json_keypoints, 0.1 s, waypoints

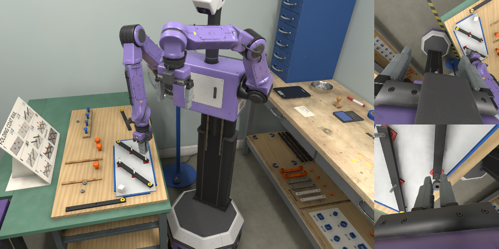R 344 -204 98, 0 0 -100, -100 -2 0, 16. L 520 75 529, 0 0 -100, 0 -100 0, 94. Base. Camera 1272 518 1001, -74 -39 -54, -47 88 2
{"right": {"points": [344.1, -204.1, 217.9, 362.5, -203.6, 97.9, 326.1, -204.2, 97.8]}, "left": {"points": [519.6, 74.7, 649.1, 519.6, 17.7, 529.1, 519.6, 131.7, 529.1]}, "base": [0.0, 0.0, 0.000]}

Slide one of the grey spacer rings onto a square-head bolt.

{"right": {"points": [344.6, -203.4, 200.3, 354.8, -203.1, 80.3, 334.8, -203.4, 80.3]}, "left": {"points": [520.3, 75.7, 649.2, 520.3, 18.6, 529.2, 520.4, 132.6, 529.1]}}
